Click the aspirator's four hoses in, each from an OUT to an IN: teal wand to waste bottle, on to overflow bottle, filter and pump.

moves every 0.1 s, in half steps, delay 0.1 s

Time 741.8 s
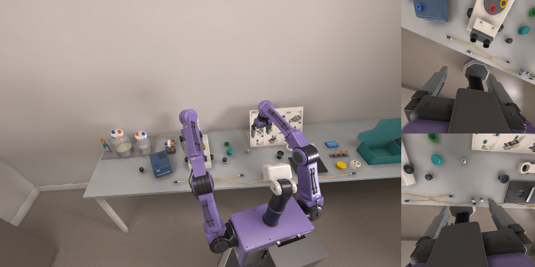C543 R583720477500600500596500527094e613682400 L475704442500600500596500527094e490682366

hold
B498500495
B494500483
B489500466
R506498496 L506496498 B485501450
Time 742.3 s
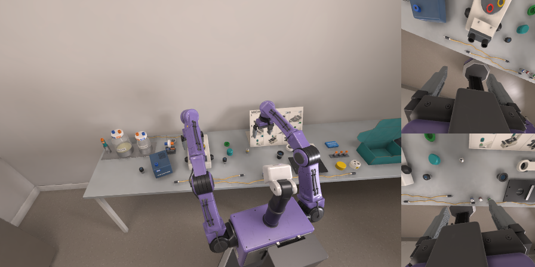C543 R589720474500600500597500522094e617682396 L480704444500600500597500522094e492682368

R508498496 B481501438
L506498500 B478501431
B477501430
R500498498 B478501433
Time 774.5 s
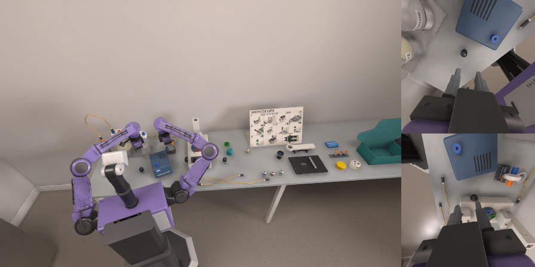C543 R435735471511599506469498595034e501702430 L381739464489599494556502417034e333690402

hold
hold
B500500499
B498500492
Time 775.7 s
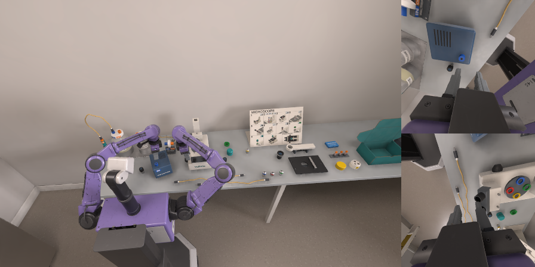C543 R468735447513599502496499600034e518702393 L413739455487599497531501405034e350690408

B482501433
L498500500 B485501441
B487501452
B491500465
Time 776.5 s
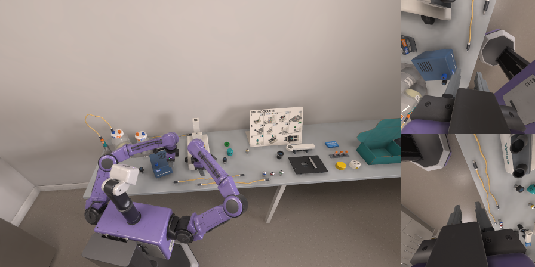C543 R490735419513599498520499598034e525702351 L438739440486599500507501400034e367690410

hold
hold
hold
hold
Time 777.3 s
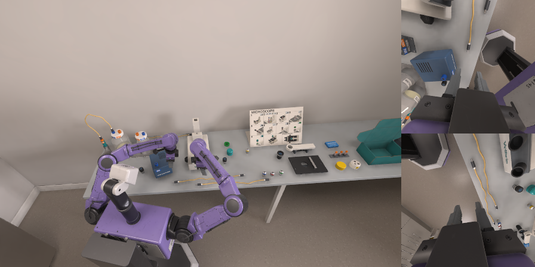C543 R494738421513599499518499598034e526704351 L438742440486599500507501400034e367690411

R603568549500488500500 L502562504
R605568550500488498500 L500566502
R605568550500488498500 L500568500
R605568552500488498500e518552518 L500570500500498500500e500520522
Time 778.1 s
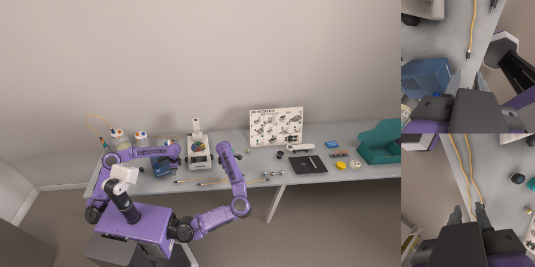C543 R530762439513599499504501600034e534722357 L439765441486599499508500400034e367696417

R605568552502488498500 L500560502
R601566549502488498500 L500552502
R585554541502488498500 L500540500
R566542533 L500528500
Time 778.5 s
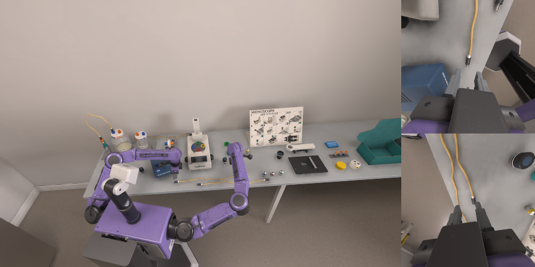C543 R548774447513599500497501600034e534726363 L439775442486599499508500400034e368699420

R538522521502494498500 L500514500
R518508510 L500506500500500500500
R504500504
hold
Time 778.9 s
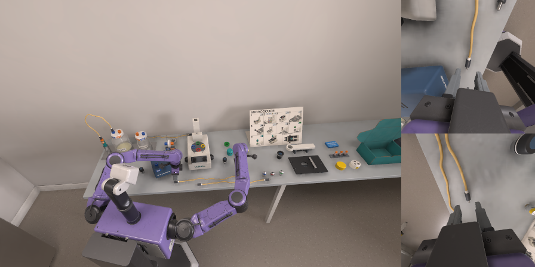C543 R555778451514599501493500600034e533728368 L439778442486599499508500400034e369701420

hold
R500518500 L498518500
R498540502500498500500 L498540500500502500500
R500562502 L498562500
R500570502 L498570502e508530518
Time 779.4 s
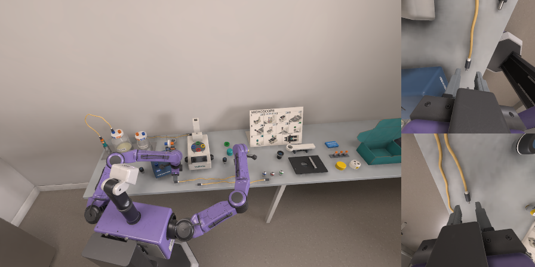C543 R555781451514599501493500600034e533729368 L439781442486599499508500400034e369702421

R500566502500498500500 L498564500
R500554500 L498554500
R500540500 L498540500
R500528500e502514498 L500530500
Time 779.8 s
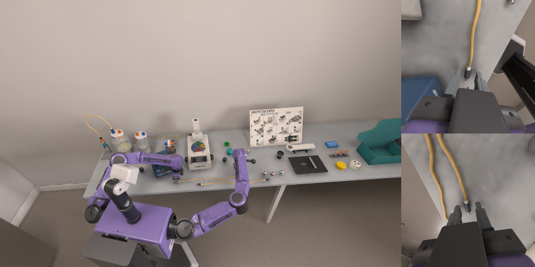C543 R555792451514599501492500600034e533732368 L439792442486599499507500400034e371706424

R498516500e502512498
hold
L500504500
R500504500500500502466 L500504500500500500466
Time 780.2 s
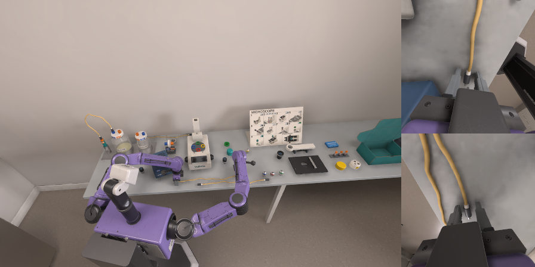C543 R555795451514599501492500600034e534734368 L439795442486599499507500400034e371708424

hold
hold
R500504502500500500500
hold
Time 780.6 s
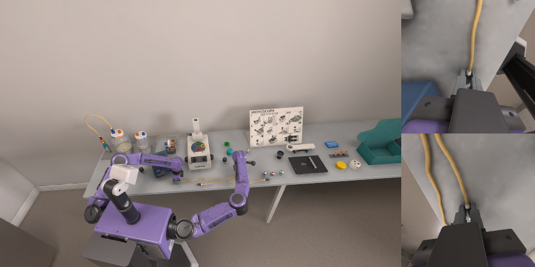C543 R555795451514599501492500600014e534734368 L438795441486599499507500400014e371708424

hold
R498476500 L502484502
R496444500 L502460502
R494404500502502502500 L504428502
R492380500502504504500 L500408502502498498500e482466484
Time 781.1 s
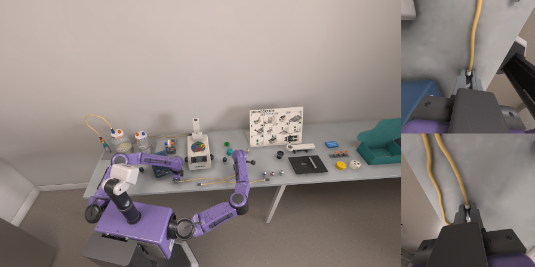C543 R555792451514599501491500600014e534733367 L439793442486599499507500400014e371707424

R490368502506508510500 L498398508506494496500e474460482
R488368504508510516500 L492396516510490492500
R486368506512512522500 L486396524514486490500
R486368504512514524500e482462514 L482398526518482486500
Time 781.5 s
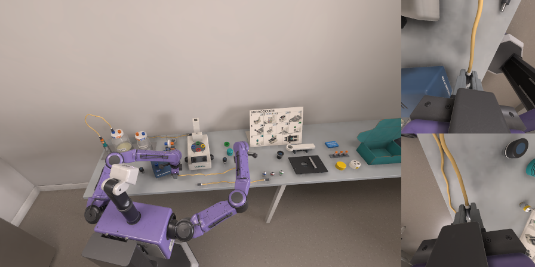C543 R553768452507600505496495600014e532724368 L438774444489599503511504401014e365697419

R484366506514516524500e478462518 L478398528522480486500
R480368508514516524500e474460524 L478398530522478484500
R462374515516518526500 L476398532522478484500
R442384521516518528500 L476398532522478484500
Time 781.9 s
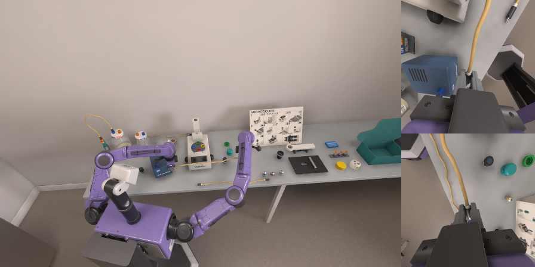C543 R550747452495599512506488599014e529719370 L435759448496599513522514403014e359691414

R416408531516518528500 L476398532522478484500e463466463
R393432538516518528500 L476398532522478484500e464470465
R379460544514516526500 L473402536524478484500e466474468
R373478546514514524500 L469406540524478484500
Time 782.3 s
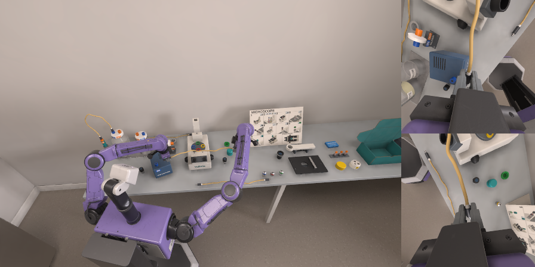C543 R538730457481595523519481596014e524713372 L431741453503596526536523410014e352684408

R371490546514512524500 L465416542524478484500
R369494546514512522500 L461422545524476484500
R367496546512514522500e500504506 L457434549524476484500
R369496548512514522500 L451444555524476484500
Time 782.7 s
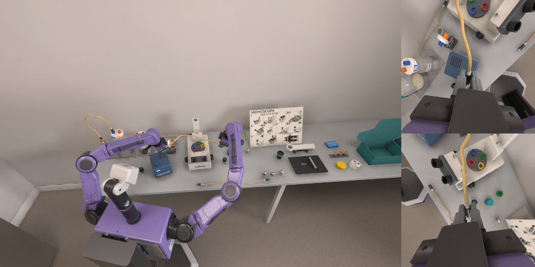C543 R515727465470590532530477593014e524712371 L425725461507591540551532420014e346680402

R369498548512514522500 L447456559524478484500
R369496548514512522500 L443464561526478482500e452504497
R369496548514512522500 L439474563526478482500e446512509
R369494548514512522500 L435482567524476482500e446514511
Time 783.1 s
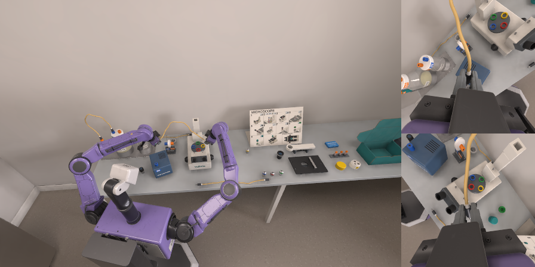C543 R493726474462583541541476588014e523711374 L416716471509583555564537433014e339679399

R369496548514514522500 L433490571524476484500e450514509
R371496548514514520500 L433494573524476484500e450518513
R371496546514514520500 L431496571524478484500e452520513
R371494546514512520500 L431494571524478482500e456518507
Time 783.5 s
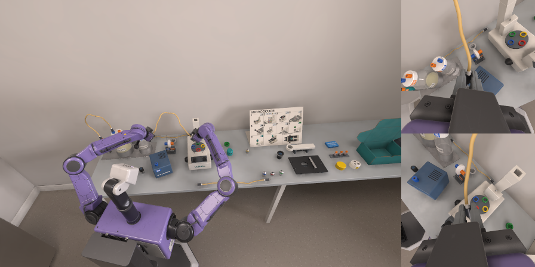C543 R470725482455574550551475582014e519710378 L405714483508573568577538449014e330682401

R371494548514512522500 L429494571524478482500e464514501
R371494548514512522500 L429494571526476484500e470510500
R373494548514514522500 L429494569526476484500e474510500
R371494546514514520500 L429494569524476484500e478510502
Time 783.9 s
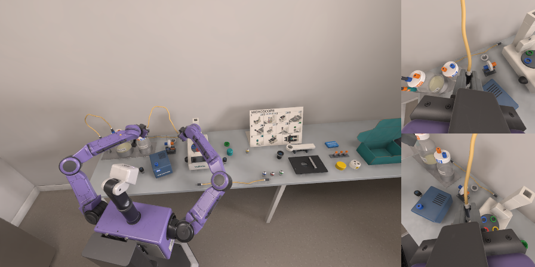C543 R448724490451565558560477576014e512707385 L393713496506562578587536466014e323685402

R373494546514514520500 L431494567524478484500e482510504
R377494544512512520500 L435494563522480484500e486510506
R397496539512510518500 L447496551518484488500e490508506
R422496529510508514500 L461498537514488492500e494506506
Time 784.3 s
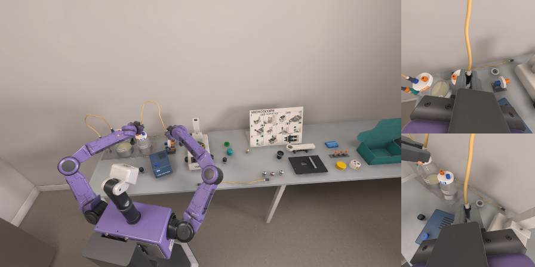C543 R426723498449554567569480569014e500704392 L380712507499550587594531483014e319687403

R456498517 L478498522508492496500
hold
R496500502
hold
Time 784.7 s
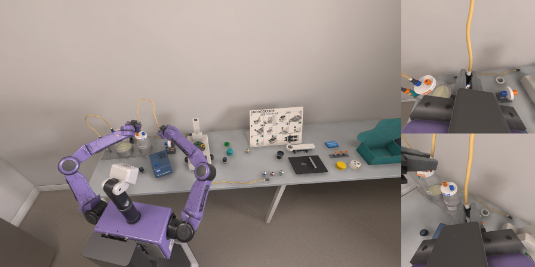C543 R415722502448548571573482566014e493702395 L375712513496544590595528490014e319687403

hold
hold
B500500501
B500500510
B500500527
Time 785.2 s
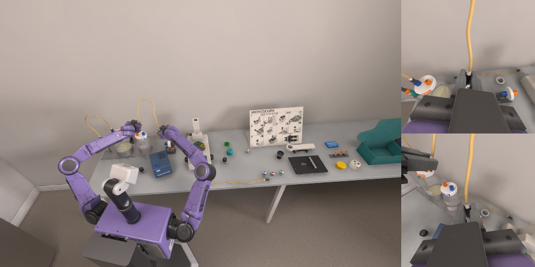C543 R415722502448548571573481566014e493702395 L375712513496544590595528490014e319687403

R496500500 L496500500 B500500546
L492500500 B500500558
L492500498 B500500562
R498498498 B500500558
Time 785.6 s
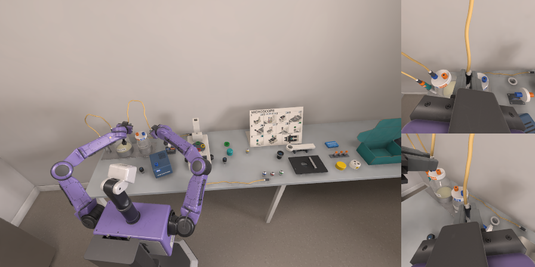C543 R396722502440548564564482574014e485702405 L355712508485544588596528502014e312687393

B500500547
B500500531
R504500500
R506500502 L506500502
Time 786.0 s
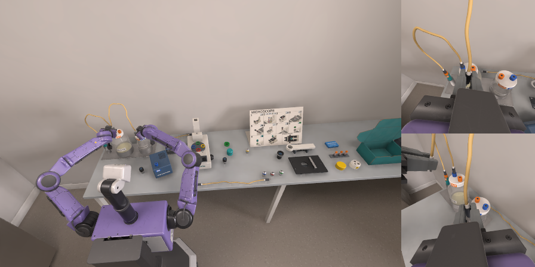C543 R372722499432548555553481583014e475702416 L330712499473544586595528515014e304687379

hold
hold
hold
hold
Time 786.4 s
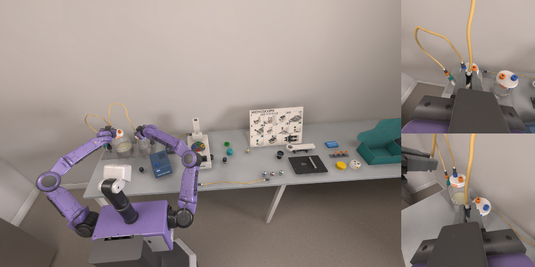C543 R373722500431548555553481583014e475702417 L331712500473544586595528515014e305687379

hold
hold
hold
hold
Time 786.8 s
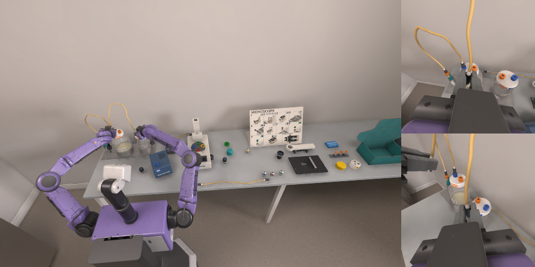C543 R372722500432548555553481583014e475702417 L331712500473544586595528515014e305687379

R502504512502504506500 L500504510506494498500
R504510524504508514500 L502510522514488494500
R507516542506512522500 L503516538522482492500
R509522554506516528500 L503518548528478490500
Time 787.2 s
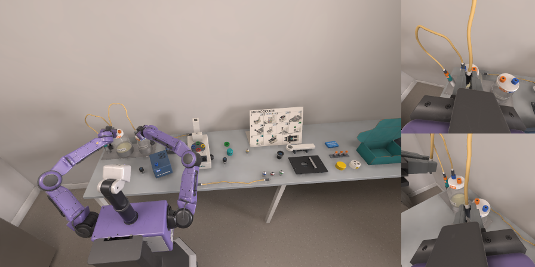C543 R372723502431544557556483581014e475702417 L331713502470541586594526521014e306687381

R511524560508518532500 L501520552532474490500
R509526560508520534500 L501522552534474488500
R509526560508518534500 L501522550534472488500e555516559
R509524560510518532500 L501524550534474488500
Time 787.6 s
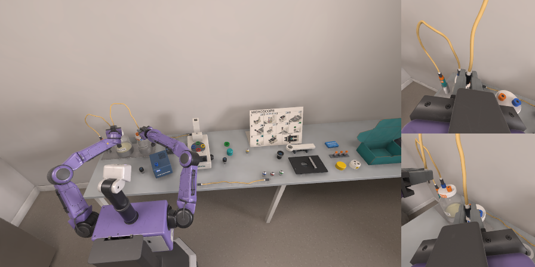C543 R374728512431528566567492574014e472702417 L331717511459527587591514539014e315687388

R501526560508514526500 L495530554528478490500
R491528558508512518500 L489536556522484492500
R483528546504508510500 L485534548514490496500
R482524532 L485528536508494498500
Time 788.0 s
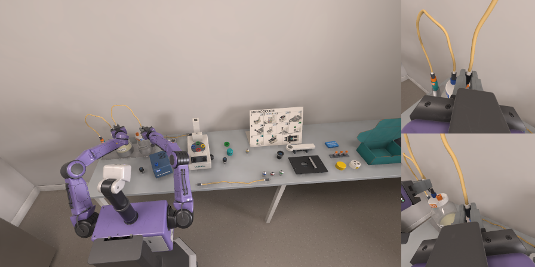C543 R374733523433515572573499568014e458700416 L330722520449516584586502552014e324692399

R486516518 L486520522
R490510510 L490512514
hold
hold
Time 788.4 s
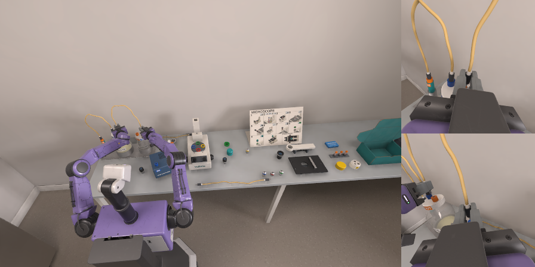C543 R371736526434514573574500567014e453705419 L328725525447514584585500553014e326696403

hold
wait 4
R500508500 L500508500
R500516500 L498516498
R498522500 L498520498
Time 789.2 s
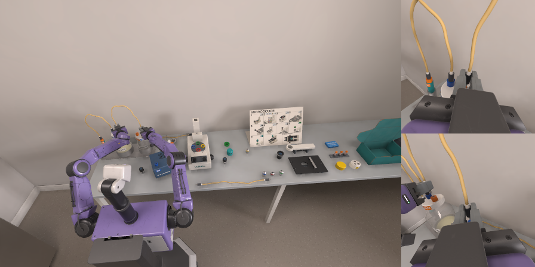C543 R371736526434514573574500567014e453705419 L328726525447514584585500553014e326696404

R498518502 L498518500
R500514500 L500514500
R502514500 L500514500
R500520502498500500500 L500520502
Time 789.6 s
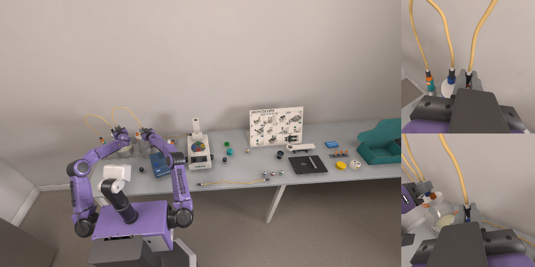C543 R371739527434514573574500567014e452706420 L327729525447514584585500553014e326697404

R498526506 L498526506498500498500
R498536510496500498500 L496536510496500498500e496518514
R496546516 L496546516494500496500
R496548518494500496500 L496548518
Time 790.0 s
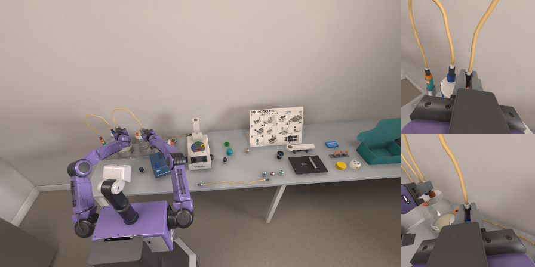C543 R371742527433514573574500567014e452708421 L327732525447513584585500553014e326698406

R494552520 L494552520492500496500
L494552520
hold
R494544518
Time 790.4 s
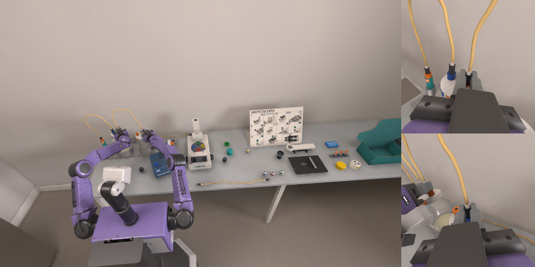C543 R371743527433513573574501567014e451711422 L327733525447513584585500553014e326700407

hold
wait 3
R494532514 L496532514
R496520508496502496500 L498522508494500498500
R498512502498502498500 L498510504496500498500
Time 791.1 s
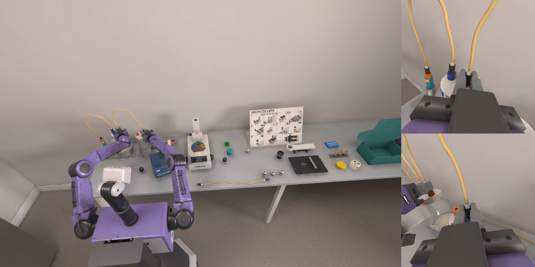C543 R371743527433513573574501567014e452711422 L327733525447513584585500553014e326700407

R500504498498500498517 L500502500498500500517
R500502500498500498500 L500500498
R500494500
hold
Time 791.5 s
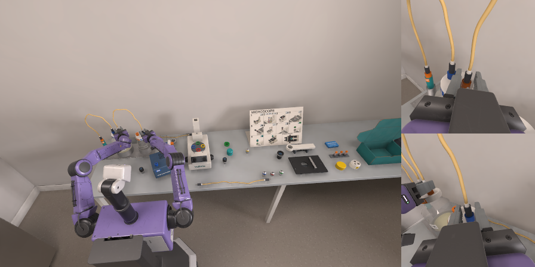C543 R371744527433514573574500567031e451708420 L327734525447514584585500553031e326698406

R502494494 L504496492
R510498488 L514496476
R522496478 L527490458500502500500e492474474
R537488463 L535482440494508504500e485462460
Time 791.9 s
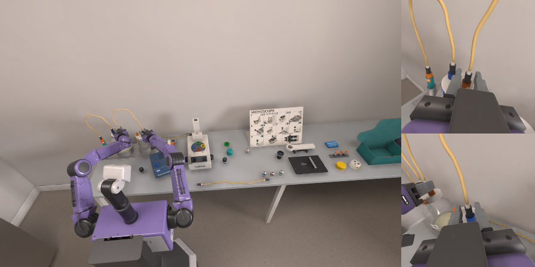C543 R371743526434515573574500567031e452707420 L328733524447514584585500553031e326697405

R545482453500500498500 L535476436486514508500e475460452
R551480453496500494500 L523478452478522514500
R557480457492498488500 L512482470474528516500
R565478461488498484500 L502486482470532518500
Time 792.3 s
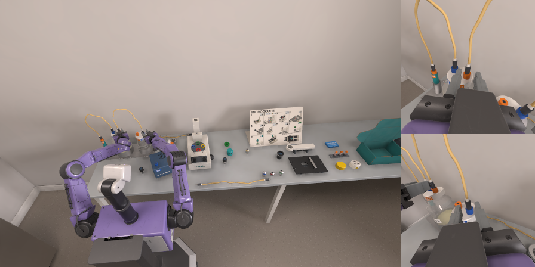C543 R379741519434516573574500567031e456698414 L334729514453517586588507547031e322690397

R573474461484496478500 L500486484470532520500
R577472459482496476500 L500486478470532520500
R581468461484496474500 L498490474470532520500
R587466465484498474500e646562500 L496492470470532520500
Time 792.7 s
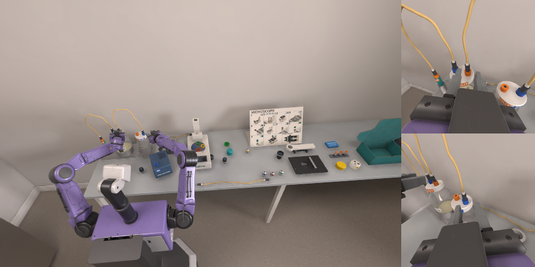C543 R390737512435529570573497568031e474693410 L334727510467529590593524527031e315688390

R587466465484498472500 L493494464470532520500
R587466463482496472500 L491496456470532520500
R585468459482496472500 L487498448470532518500e443512457
R585468459482496472500 L485502442470532518500e439520457
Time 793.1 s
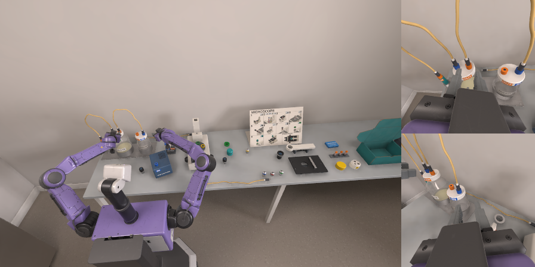C543 R405731506440546566571492570031e495701408 L333726504480542588593538503031e307687382

R585472459480496472500 L483504438468532520500e437528459
R585476461480496472500 L483506434468532520500e430540465
R587480461480496472500 L483508432468532520500e426554475
R589484461480496472500 L481508430470532520500e428564481
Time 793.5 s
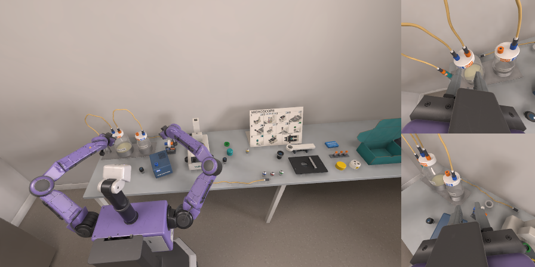C543 R419726498448562559568488573031e502702403 L330726494491556582586546478031e296691374

R589488459480498472503 L477508430470532520500e436564485
R589494459482498472500 L477508428468532520500e448560489
R591496459482498472500 L477506428468532522500e460548489
R591502459480496472500 L477506428468532522500e468542492
